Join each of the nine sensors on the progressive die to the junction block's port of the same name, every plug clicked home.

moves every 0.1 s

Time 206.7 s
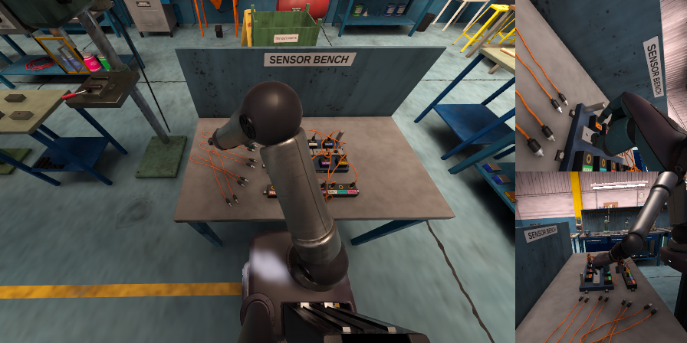C558 R497654385548588507519482596011t515528624i515565625m506543574r490540566l479539559e508546304 E500557

R488540507487515486500
R491541506486514487500
R493539506486513487500
R494537506487512489500
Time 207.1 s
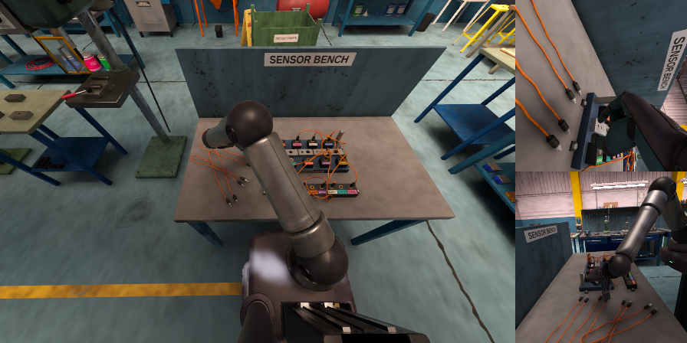C558 R494667387560578484533493594011t515528624i515565625m506543574r490540566l479539559e498563317 E500557

R494533504489509491500
R496530503491507493500
R498526501494504496500
R499523500
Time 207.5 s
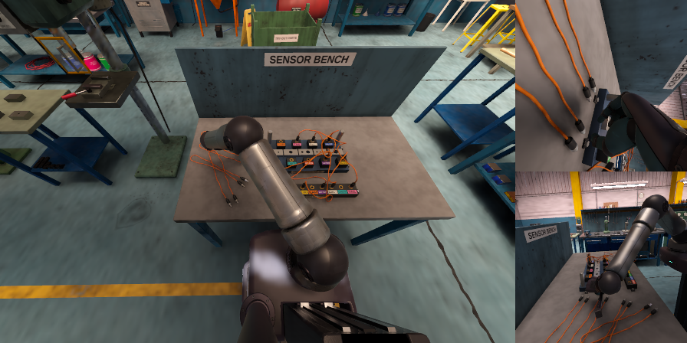C558 R492676388564571472540500592011t515528624i515565625m506543574r490540566l479539559e494579324 E500557

R500515499499501499500
hold
hold
R501500500
hold
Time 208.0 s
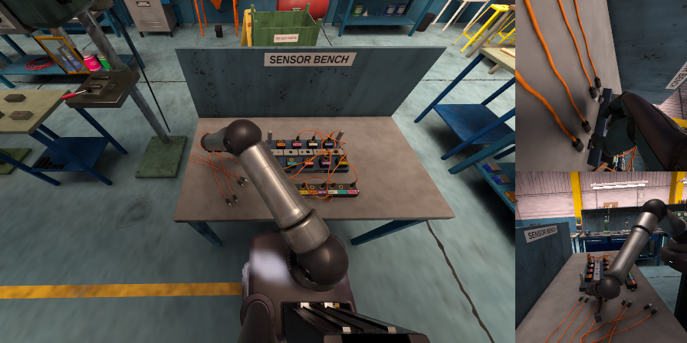C558 R492680388565570471541500591011t515528624i515565625m506543574r490540566l479539559e493583326 E500557

hold
R503504498e498502499
R504509497501500501500e496504499
R505514496
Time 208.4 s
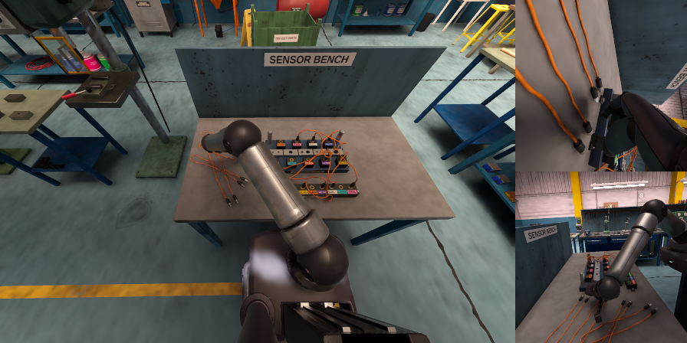C558 R493681387565571471541500591011t515528624i515565625m506543574r490540566l479539559e492583325 E500557

R505514497
R505513498
R504510498
hold
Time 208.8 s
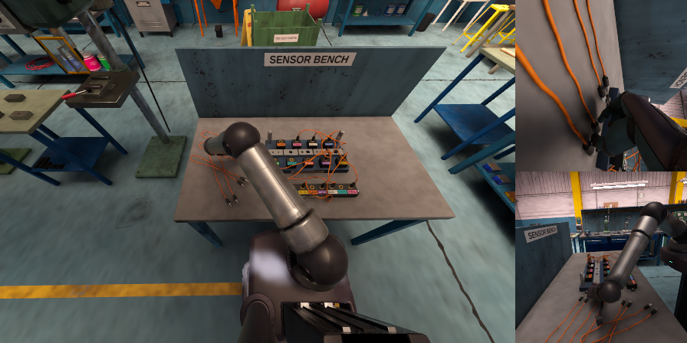C558 R494686387564571471541500591011t515528624i515565625m506543574r490540566l479539559e492585326 E500557

hold
hold
Rt501505499i501495499
Rt501510498i501491498m500500497r500500497l500500498
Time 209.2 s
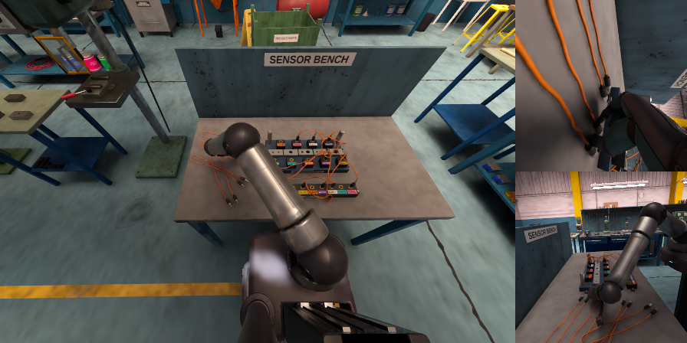C558 R494687387564571471541500591010t515529624i515565625m506543574r490540566l479539559e492586326 E500557

R502500499t501508498i501492498
Rm500500497r500500497l501500497
R503499499t500498501i499502501m500500497r500500497
Rm500500497l500501498
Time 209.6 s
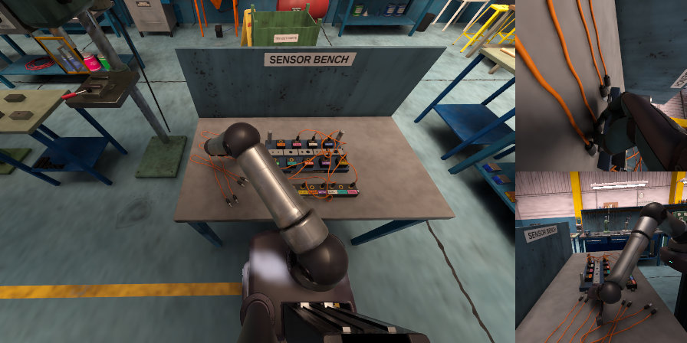C558 R494687387564571471541500591004t515533623i516560624m506543571r490540562l479539556e492586326 E500557

Rt500498501m500500499r500501499l500501499
R501500499t500498500i500502500m500500501r500501501l500500501
Rm500500502
Rt500502500i500498500m500500502r500500502l500500502
Rt501507499i501494499m499500500r500500501l500500501
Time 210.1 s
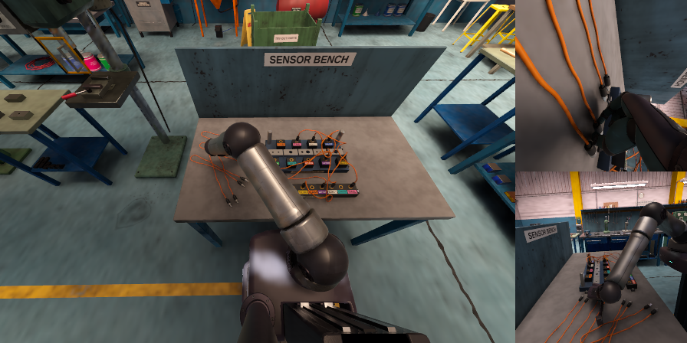C558 R494687387564571471541500591007t515531624i515562625m506543571r490541563l479539557e492586326 E500557

R501499499t501510498i501490498m500500497r500500497l500501498
Rt502510497i502489497r500500497
Rt501511497i502489496m500500497
Rt501508497i501492497m500500497r500501497l501501498
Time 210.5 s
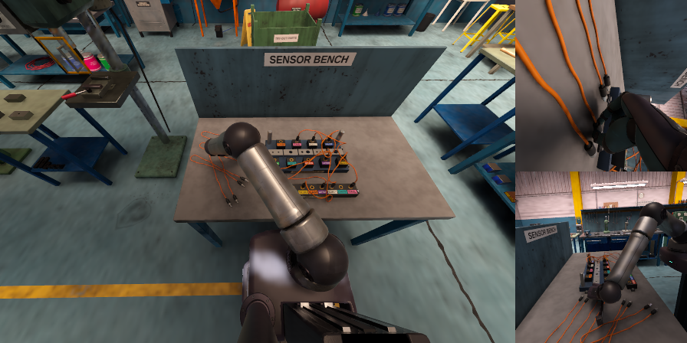C558 R494687387564571471541500591002t515535624i516560625m506544568r490541561l478540555e492585326 E500557

Rt501509497i501491497m500500497l501501498
Rm500500497r500501497l500501498
Rt501506498i501494498m500501497r500501498l500500498
R501496499r500501498l500500498
